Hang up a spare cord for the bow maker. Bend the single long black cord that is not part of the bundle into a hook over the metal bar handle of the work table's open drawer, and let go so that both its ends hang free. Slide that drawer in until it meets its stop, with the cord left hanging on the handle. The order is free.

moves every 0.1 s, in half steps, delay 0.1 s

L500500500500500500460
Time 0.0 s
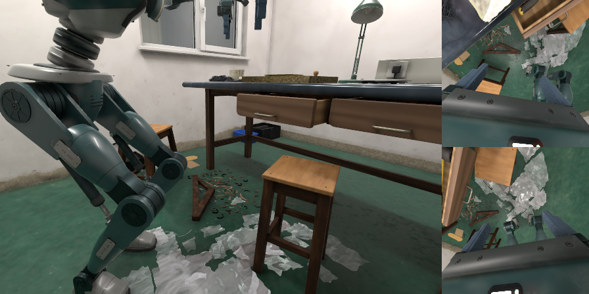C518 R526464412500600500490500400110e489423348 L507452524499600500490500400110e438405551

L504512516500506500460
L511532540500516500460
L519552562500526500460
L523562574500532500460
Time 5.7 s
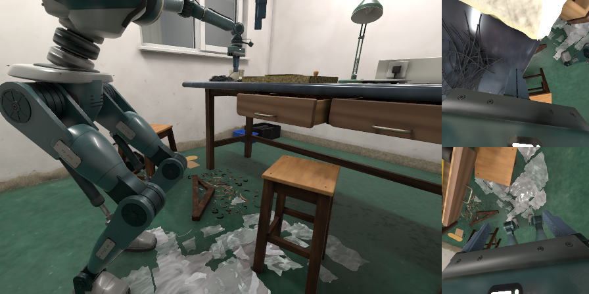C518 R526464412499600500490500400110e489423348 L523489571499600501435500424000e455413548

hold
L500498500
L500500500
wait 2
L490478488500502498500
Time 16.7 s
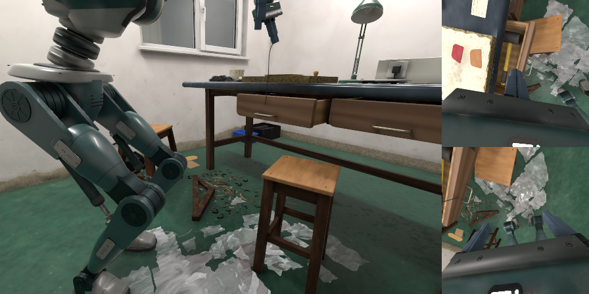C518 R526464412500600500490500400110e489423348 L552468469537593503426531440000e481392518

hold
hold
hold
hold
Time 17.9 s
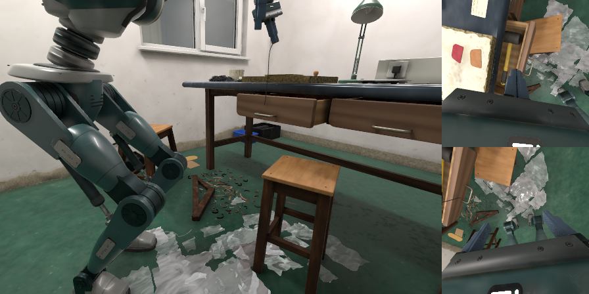C518 R526464412500600500490500400110e489423348 L552468469537593503426531440000e481392518

R500526500e500526500 L500526500e500526498
R500534500e500536500 L500534500e500536500
R500544500e500544500 L500544500e502542500
R500552500e500546498 L500552500e504544498
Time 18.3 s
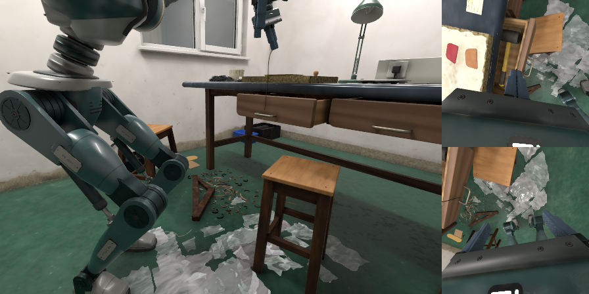C518 R526471412500600500490500400110e489428348 L552474469537593503426531440000e481397518

R500550500e500544498 L500550500e504542498
R500540500e500540500 L500540500e502540498
R500536500e500538500 L500536500e500540500
R500538500e500540500 L500540500e500540500
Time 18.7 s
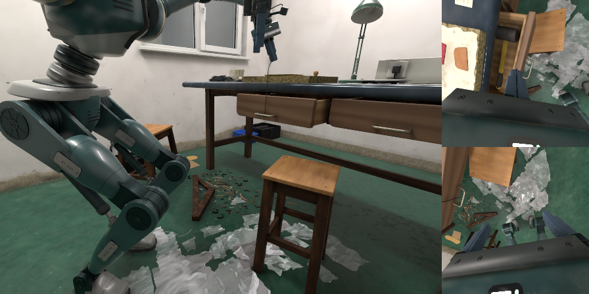C518 R526481412499600500490500400110e489438348 L552485469537593503426531440000e481406518

R500538500e500538500 L500540500e500540500
R500540500e500538500 L500540500e500540498
R500542500e500542500 L500540500e500542500
R500542500e500542500 L500540500e500542500
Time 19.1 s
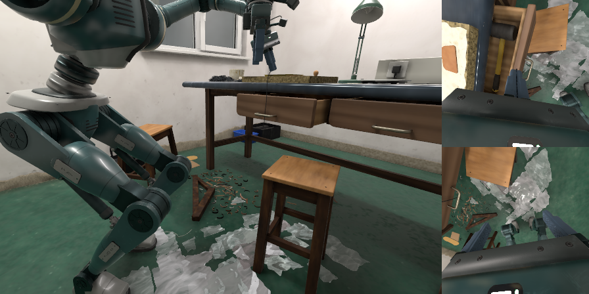C518 R526490412500600500490500400110e489447348 L552494469537593503426531440000e481415518

R500540500e500542500 L500540500e500542500
R500542500e500542500 L500542500e500542500
R500540500e500540500 L500540500e500542500
R500540500e500542500 L500542500e500542500
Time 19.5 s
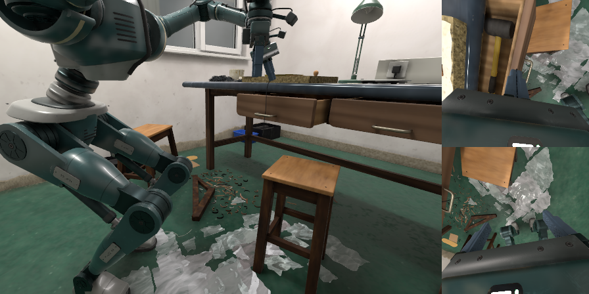C518 R526500412499600500490500400110e489456348 L552503469537593503426531440000e481425518

R500540500e500542500 L500540500e500542500
R500542500e500542500 L500542500e500542500
R500536500e500538502 L500536500e500540500
R500526500e500532502 L500526500e498536500
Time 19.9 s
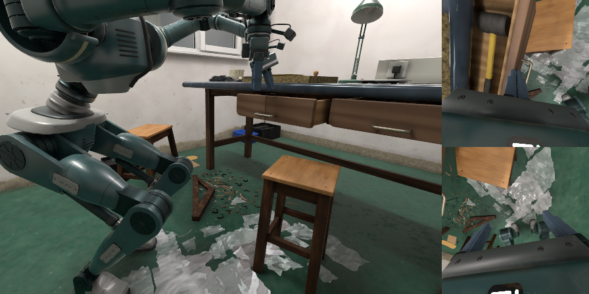C518 R526509412499600500490500400110e489465348 L552512469537593503426531440000e481434518

R500516500e500520502 L500514500e498522500
R500506500
hold
L500502500
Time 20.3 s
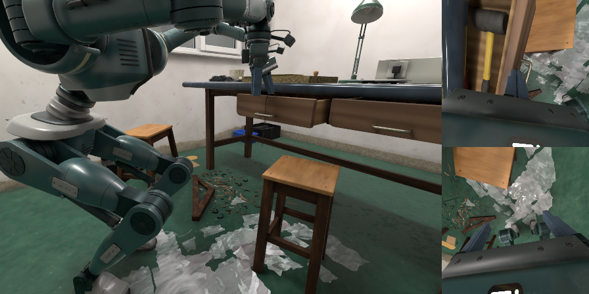C518 R526511412500600500490500400110e489470348 L552514469537593503426531440000e481439518

hold
hold
hold
hold
L480500484498502498500
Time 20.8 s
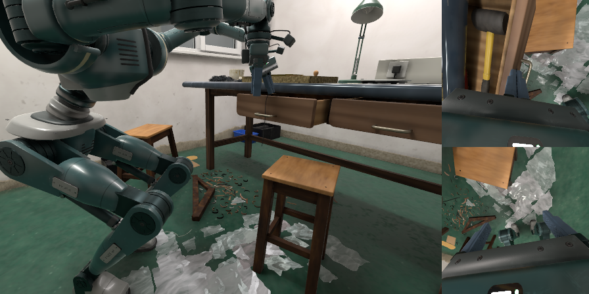C518 R526511412500600500490500400110e489470348 L552515469537593503426531440000e481439518

L463500469496504496500
L451502459494504492500
L447510457494504492500
L449522457492506490500
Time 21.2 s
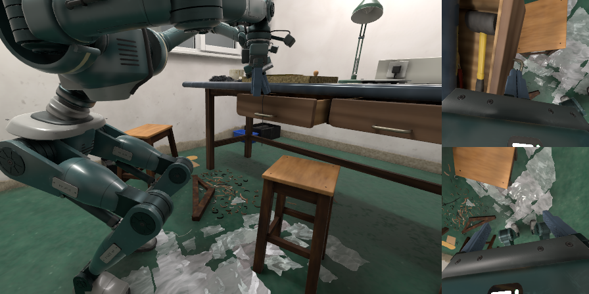C518 R526511412499600500490500400110e489470348 L545515464540592499426531440000e479437519

L455538461492506490500
L463550467490504490500
L470558472490504490500
L478566480490506488500e522538504
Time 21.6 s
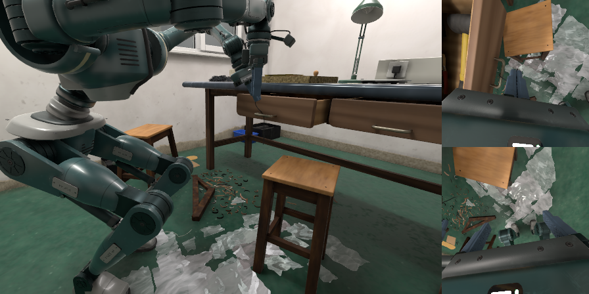C518 R526511412499600500490500400110e489470348 L535522455546588492426534441000e479437519

L486570488492506488500e526554510
L496572496490504490500
L504570502490504490500
L516568512492506488500e512556514
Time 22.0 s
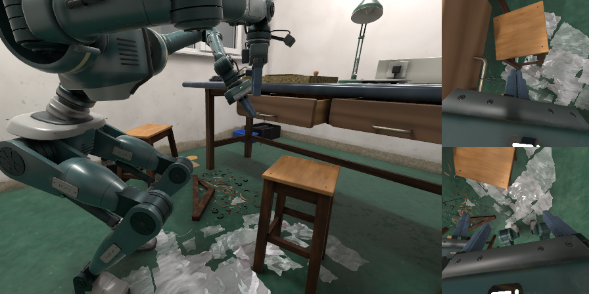C518 R526511412500600500490500400110e489470348 L531537452553584484427535441000e484447520

L524562516492506488500e514526494
L522548514492506490500e514502480
L516534510494504494500e514494474
L510518508e508496484
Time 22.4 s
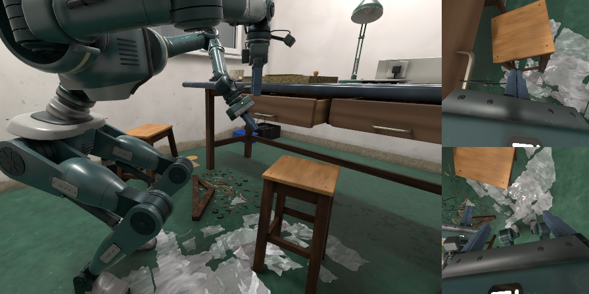C518 R526511412500600500490500400110e489470348 L535551455558578477427537442000e488454519

L504504502500502498500e502498496
hold
L500500500500500500500
hold
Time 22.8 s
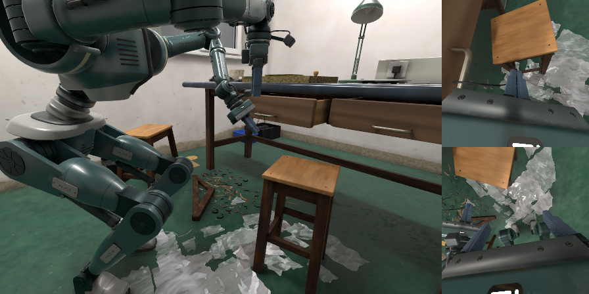C518 R526512412499600500490500400110e489470348 L536553456559577475427538443000e489454517

hold
hold
hold
hold
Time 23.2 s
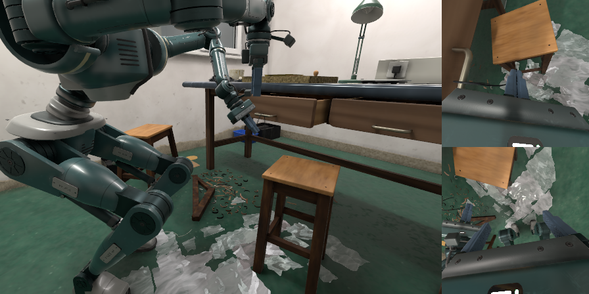C518 R526511412500600500490500400110e489470348 L536553456559577476427537442000e489454517

hold
hold
hold
hold
